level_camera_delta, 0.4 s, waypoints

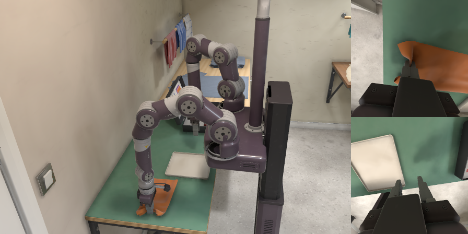R 67 900 1515, 0 100 0, 21 0 98, 43. L -172 1027 1048, 1 100 4, 20 -4 98, 3. Base. Camera 1040, -3 47 88, 100 6 0

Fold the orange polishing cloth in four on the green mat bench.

R500500501 L502502505500501500502 B500500500
